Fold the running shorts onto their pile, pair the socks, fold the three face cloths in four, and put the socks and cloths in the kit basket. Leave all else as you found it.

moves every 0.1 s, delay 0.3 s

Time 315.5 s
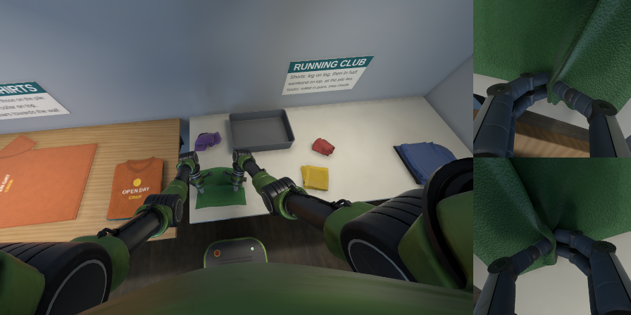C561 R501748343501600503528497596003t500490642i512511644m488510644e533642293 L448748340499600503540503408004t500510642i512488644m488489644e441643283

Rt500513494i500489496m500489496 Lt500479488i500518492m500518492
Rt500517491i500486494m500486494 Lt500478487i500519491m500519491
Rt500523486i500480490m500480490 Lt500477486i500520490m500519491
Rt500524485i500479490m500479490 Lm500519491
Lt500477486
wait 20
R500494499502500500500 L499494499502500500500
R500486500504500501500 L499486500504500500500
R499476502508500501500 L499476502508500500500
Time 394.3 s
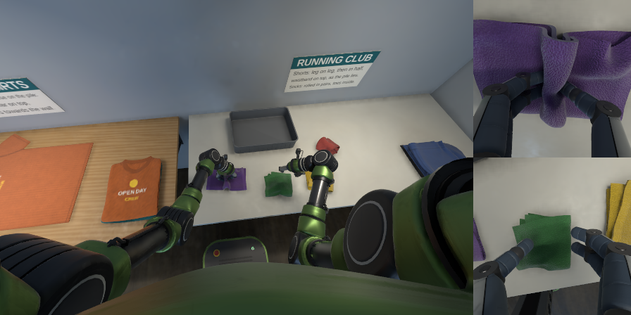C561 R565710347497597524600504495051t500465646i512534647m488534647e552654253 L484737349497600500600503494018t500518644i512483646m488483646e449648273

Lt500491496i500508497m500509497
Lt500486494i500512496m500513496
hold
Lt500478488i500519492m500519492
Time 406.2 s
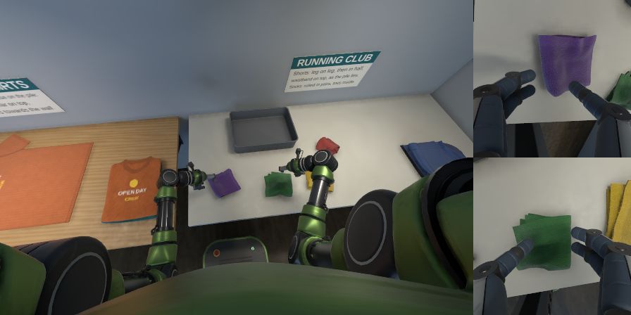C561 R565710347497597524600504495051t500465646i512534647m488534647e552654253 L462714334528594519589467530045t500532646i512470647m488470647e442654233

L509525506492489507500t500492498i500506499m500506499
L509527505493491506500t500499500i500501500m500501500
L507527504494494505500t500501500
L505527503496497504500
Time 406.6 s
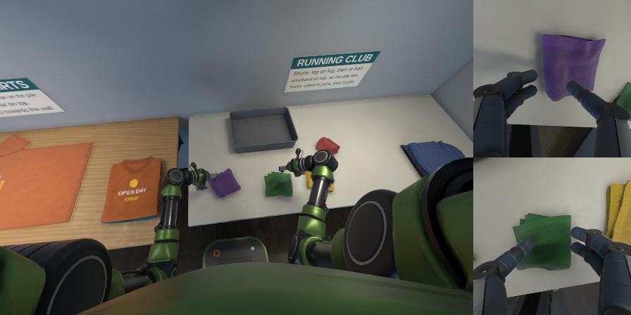C561 R565710347497597524600504495051t500465646i512534647m488534647e552654253 L464719335521597514588474541038t500528645i512473646m488473647e442654235

L504525502498499503500
L503523501499500502500
L502518500
L501514500500500501500
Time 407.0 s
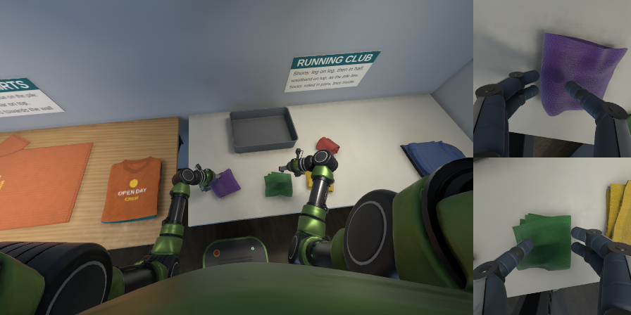C561 R565710347497597524600504495051t500465646i512534647m488534647e552654253 L466729337514599508585484550035t500527645i512474646m488474646e441654240

hold
L500504499
Lt500501501
hold
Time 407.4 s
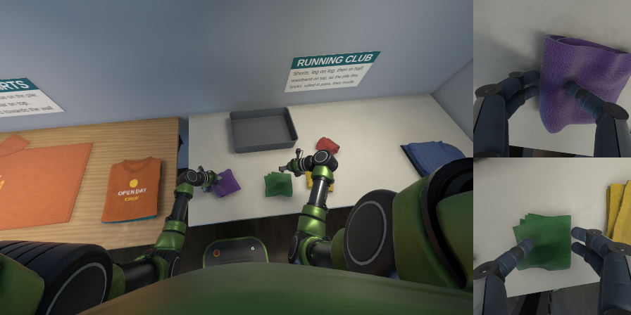C561 R565710347497597524600504495051t500465646i512534647m488534647e552654253 L467736338512599507586486550035t500527645i512474646m488474646e441654244

hold
Lt500500501i500501500m500501500
L500501499500500499500t500498500i500502500m500502500
L501501499501500498500t500492498i500507499m500507499
L501502500502500497500t500496499i500502499m500503499
L501502500502500496500t500484495i500511497m500511497
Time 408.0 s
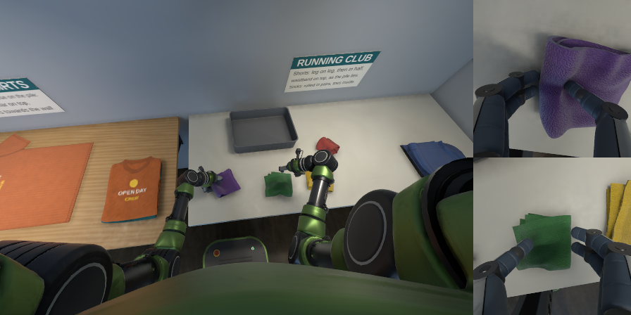C561 R565710347497597524600504495051t500465646i512534647m488534647e552654253 L467736338512599507586486550035t500526645i512474646m488474646e441654244

L501501499502500496500t500475489i500519493m500519493
L501500499502500496500t500471485i500523491m500523491
L502500499503500496500t500476488i500520492m500520492
L502501500503500496500t500480490m500517494
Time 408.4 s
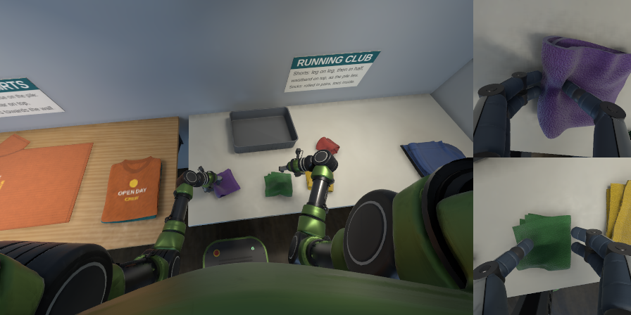C561 R565710347497597524600504495051t500465646i512534647m488534647e552654253 L468737338515599509585483549027t500522644i512478646m488478646e441654244

L501501499502500497500t500480490i500518493
L501501499501500497500t500479489
Lt500479489m500516493
Lt500480490i500517494m500516494
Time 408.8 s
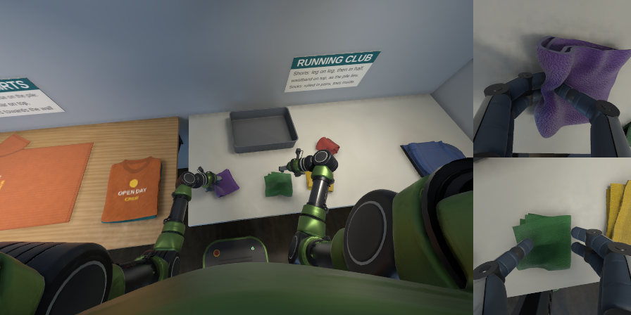C561 R565710347497597524600504495051t500465646i512534647m488534647e552654253 L469736339520597512584477549006t500511640i512487643m488488643e441654243

Li500515494m500515494
Li500517494m500516494
Lt500478488i500518492m500517493
Lt500477488
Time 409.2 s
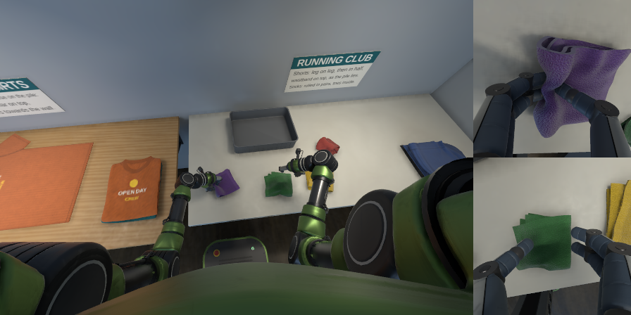C561 R565710347497597524600504495051t500465646i512534647m488534647e552654253 L469736339522597513584474548006t500511641i512488644m488489643e441654243

Li500519492
Lm500518492
Lt500477487
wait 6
L501496499
L502488499
L503479500t500476487
L504472501500500501500
L505468503
L507467504499500502500i500520491
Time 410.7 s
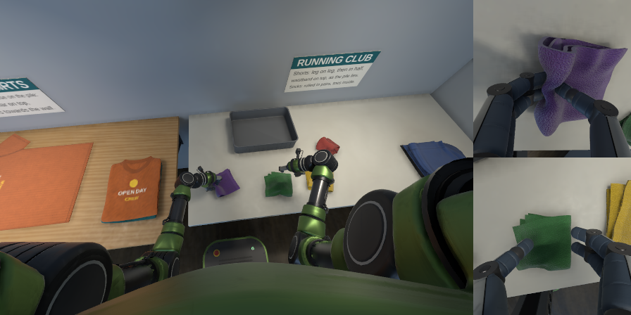C561 R565710347497597524600504495051t500465646i512534647m488534647e552654253 L470734339522597513584474548005t500511642i512488644m488489644e441654242

L508468505498501502500m500519492
L509469507498502502500m500519491
L510470509498504502500
L510470510498505503500t500476486
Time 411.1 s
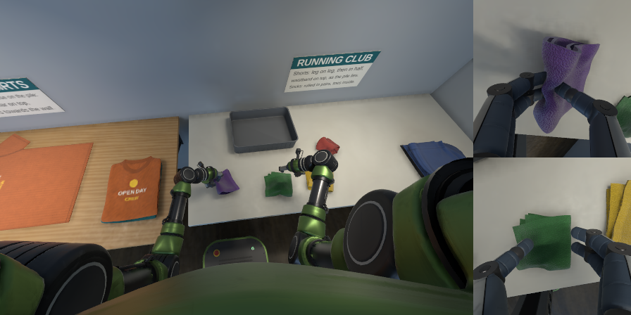C561 R565710347497597524600504495051t500465646i512534647m488534647e552654253 L471723340520597512584476549005t500511642i512488644m488488644e441654240

L508469511499507503500
L506469510499507503500
L503469511502508504500
L501470510505509505500
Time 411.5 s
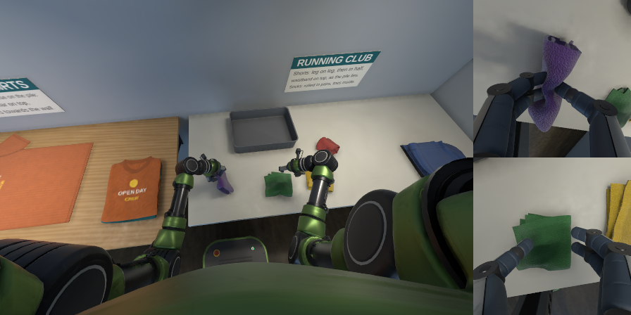C561 R565710347497597524600504495051t500465646i512534647m488534647e552654253 L475712343518598509587480545005t500510642i512488645m488489644e442654244

L499473510508509506500m500520491
L499476508509508506500i500521490
L499482506509506505500
L499487504507505503500
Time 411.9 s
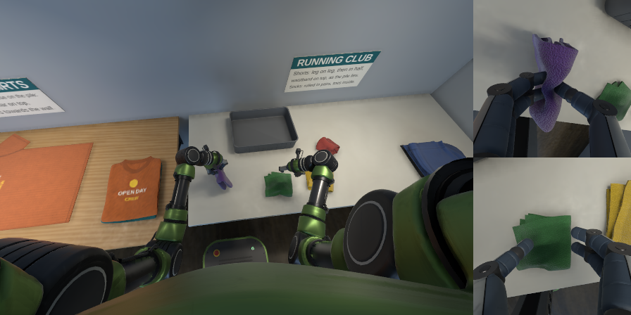C561 R565710347497597524600504495051t500465646i512534647m488534647e552654253 L476702348513599511592484535005t500510642i512488645m488489644e442653249

L499492502504503502500
L499496500502502501500
hold
L500500499
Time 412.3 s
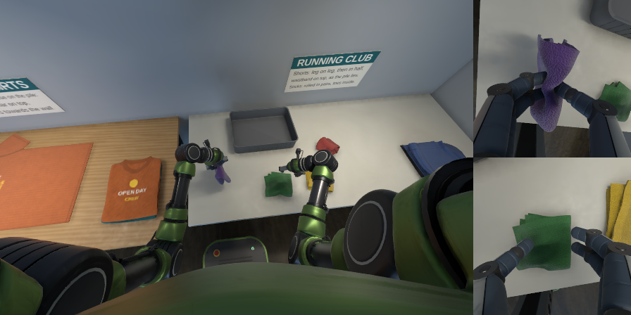C561 R565710347497597524600504495051t500465646i512534647m488534647e552654253 L476696350509598519595486527005t500510642i512488645m488489644e443653249

hold
hold
L500499499
hold
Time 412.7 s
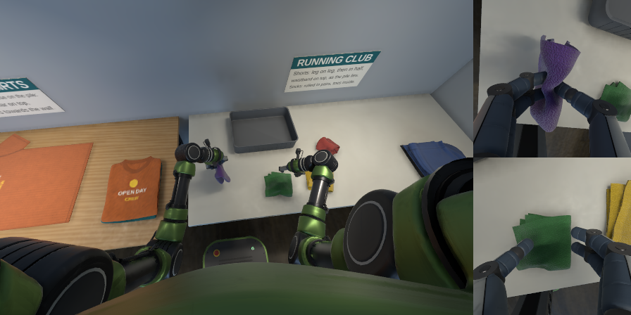C561 R565710347497597524600504495051t500465646i512534647m488534647e552654253 L476695350508598520596487526005t500510642i512488645m488489644e443653249

hold
hold
hold
hold
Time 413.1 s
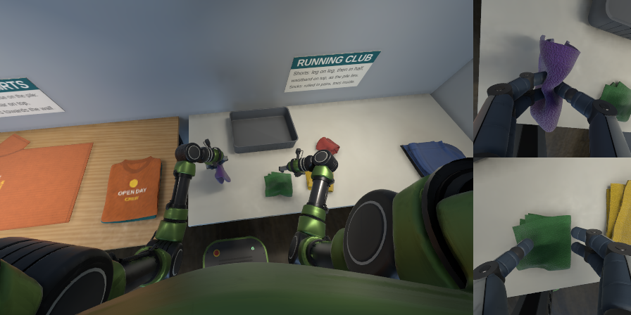C561 R565710347497597524600504495051t500465646i512534647m488534647e552654253 L476695350508598520596487526005t500510642i512488645m488489644e443653250

hold
hold
hold
hold
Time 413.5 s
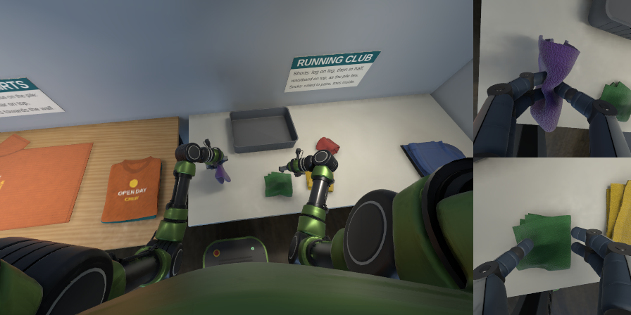C561 R565710347497597524600504495051t500465646i512534647m488534647e552654253 L476695351508598520596487526005t500510642i512488645m488489644e443653249

hold
hold
hold
hold
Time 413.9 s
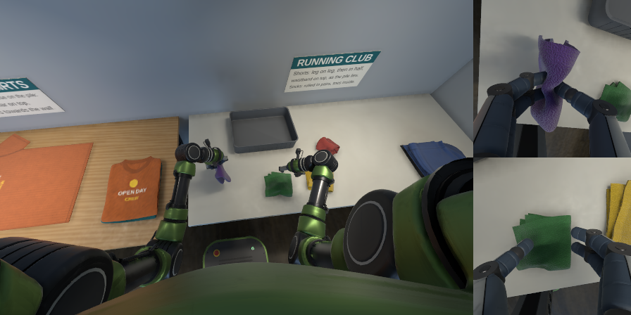C561 R565710347497597524600504495051t500465646i512534647m488534647e552654253 L476695351508598520596487526005t500510642i512488645m488489644e443653249

hold
R501501492499502501500t500501500i500499500m500498500 L495496497501500501500
R503503484499503502500m500499500 L490492495502500502500
R504506474498504503500t500506499i500495499m500495499 L484487492503500502500
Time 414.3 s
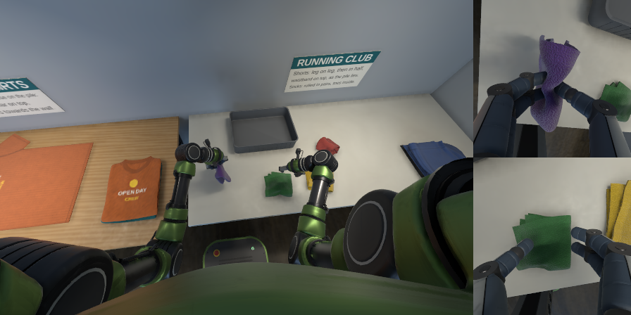C561 R565710347497597524600504495051t500465646i512534647m488534647e552654253 L476695350508598520596487526005t500510642i512488645m488489644e443653249

R505507467497504504500t500504500i500496500m500496500 L481484489503499503500
R506508464497505505500t500506499i500495499m500495499 L478482488503499504500
R507509463496505505500t500512497i500490498m500490498 L478483488504499504500
R507509463496505505500t500503500i500498500m500498500 L477483489504499504500
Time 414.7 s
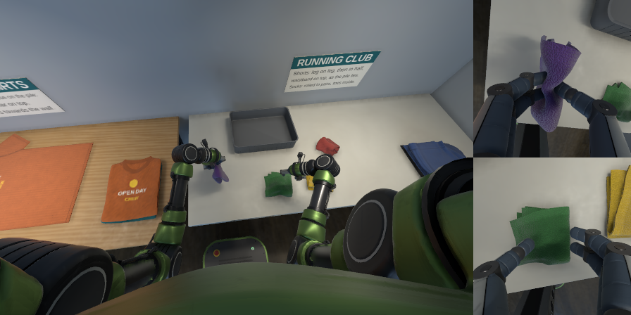C561 R566712341495597522599507491045t500468645i512531646m488531647e550654249 L472692349506597523596488526005t500510642i512488645m488489644e442654247

R507509464496505504500t500506499i500495500m500495500 L478483490504499504500
R506508466497505504500t500495501i500502501m500502501 L479483490503500504500
R506507470497505504500t500497501 L482485491503500503500
R505505476497504503500 L485488492502500503500
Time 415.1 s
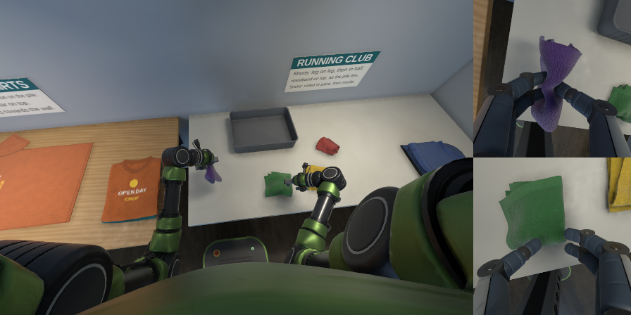C561 R569715328490598519598513485032t500476644i512525646m488525646e546654243 L464686345501596527596491527004t500510642i512488645m488489644e441654242

R503504481498503502500 L489491494
R502503489 L494495496501500502500
R501501495 L497498498
L499499499
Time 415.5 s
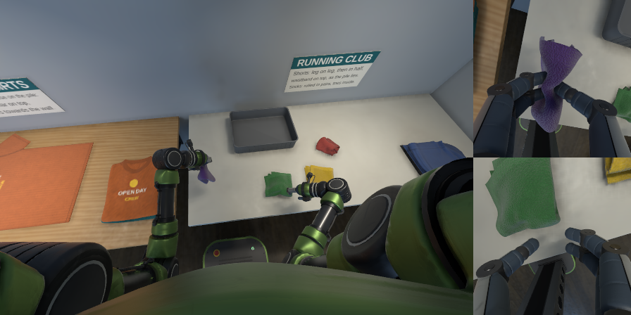C561 R571718318486598516596517479035t500473645i512526646m488526646e542653240 L458681343498595530596494527004t500510642i512488645m488489644e441654239

hold
hold
hold
hold
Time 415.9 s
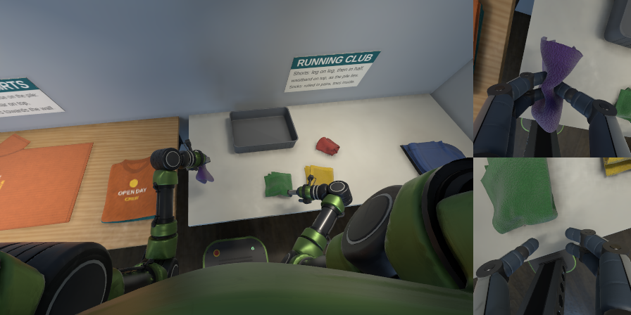C561 R571718316486598516596517477036t500473645i512526646m488526646e540653239 L456680342496595531596495527004t500510642i512488645m488489644e441654238

hold
R500500498
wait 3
B501497500
B505488500
B510476501
